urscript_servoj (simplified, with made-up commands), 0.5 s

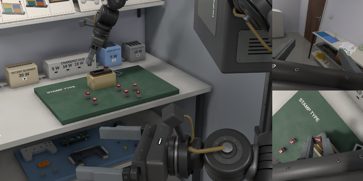R joints 82 77 -122 83 -26 -2 -82, 483 -636 145, 42 -1 -91, -1 -100 1, 21. L joints -41 33 37 139 -23 -5 -128, 390 410 365, 96 -25 -7, -25 -97 1, 110. Torso joints 895. Camera 344 970 727, -3 -91 -41, -100 4 -2
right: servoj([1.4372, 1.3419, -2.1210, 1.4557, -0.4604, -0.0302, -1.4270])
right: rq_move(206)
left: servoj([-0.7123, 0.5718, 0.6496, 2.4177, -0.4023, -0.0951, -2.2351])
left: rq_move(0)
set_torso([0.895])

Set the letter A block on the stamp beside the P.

right: servoj([1.4023, 1.3964, -2.1696, 1.3485, -0.4044, 0.2968, -1.9361])
right: rq_move(218)
left: servoj([-0.7112, 0.5730, 0.6489, 2.4165, -0.4026, -0.0961, -2.2344])
